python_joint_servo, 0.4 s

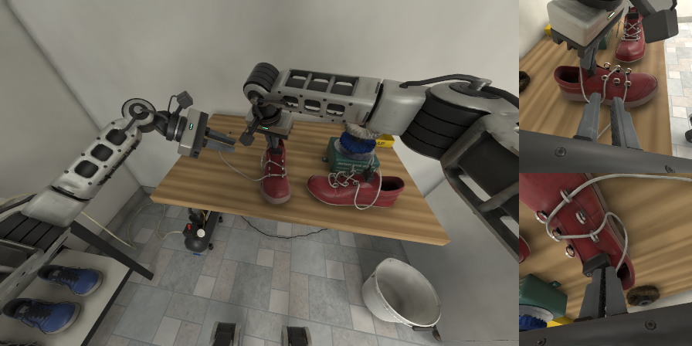R joints 91 8 -91 74 -113 89 -91, 560 -19 122, 38 -16 -91, 38 93 0, 4. L joints 43 39 -31 94 -81 70 -71, 505 101 150, 17 -87 -47, -94 0 -35, 15. Torso joints 405. Base. Camera 121 4 431, 71 3 -71, 5 -100 0
right.servo_j([1.591, 0.133, -1.588, 1.294, -1.970, 1.556, -1.588])
right.gripper.move(0.004)
left.servo_j([0.756, 0.674, -0.548, 1.648, -1.406, 1.216, -1.248])
left.gripper.move(0.015)
torso.move(0.405)
base.move(0.000, 0.000, 0.000)

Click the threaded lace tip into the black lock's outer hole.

right.servo_j([1.593, 0.134, -1.587, 1.296, -1.970, 1.557, -1.587])
right.gripper.move(0.000)
left.servo_j([0.755, 0.675, -0.548, 1.648, -1.406, 1.215, -1.248])
